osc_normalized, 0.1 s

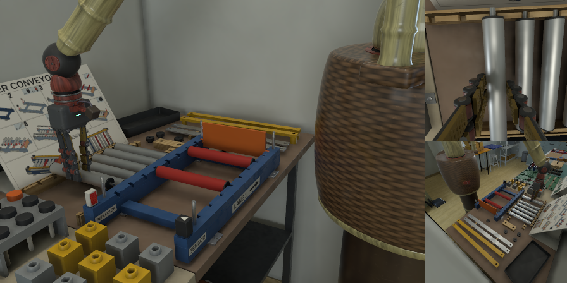R 599 499 69, 1 0 -100, 40 -92 0, 29. Base. Camera -318 766 487, 74 -56 -36, -61 -79 -2

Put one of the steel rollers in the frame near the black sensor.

[-0.058, -0.016, 0.114, 0.000, 0.000, 0.000, 1.00, 0.000, 0.000, 0.000]
